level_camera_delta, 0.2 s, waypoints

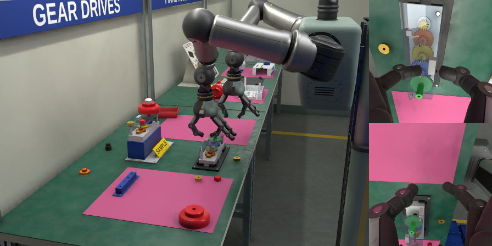R 196 529 1687, 0 100 0, 99 0 -14, 37, tips 0 -28 145, 23 102 130, 0 26 147, -23 101 131. L 78 554 1484, 5 100 -1, -96 5 28, 23, tips 0 21 129, 23 -100 131, 0 -19 130, -23 -100 132. Base. Camera 642, 0 32 95, 100 1 0

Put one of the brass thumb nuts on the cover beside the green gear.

R499509448500487500501t500500500i500502499m500500500r500502498 L492483457500499501500t500500500i500497497m500499500r500496496 B500500500
